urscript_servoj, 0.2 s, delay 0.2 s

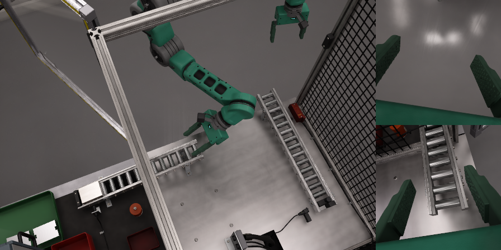R joints 11 -30 42 94 16 -157 -20, 258 -460 152, -40 -64 -65, -84 54 -1, 70. L joints -21 -33 43 116 110 162 -98, 313 107 200, 13 -9 -99, -74 -67 -4, 104. Torso joints 453. Base. Camera 549 -848 1387, -25 33 -91, 81 59 -2
servoj([0.1948, -0.5295, 0.7395, 1.6336, 0.2756, -2.7325, -0.3567]) # right
rq_move(82) # right
servoj([-0.3651, -0.5789, 0.7481, 2.0323, 1.9153, 2.8294, -1.7136]) # left
rq_move(0) # left
set_torso([0.453])
set_base([0.000, 0.000, 0.0000])

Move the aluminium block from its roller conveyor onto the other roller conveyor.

servoj([0.1461, -0.6440, 1.0202, 1.4672, 0.4131, -2.8809, -0.1877]) # right
rq_move(26) # right
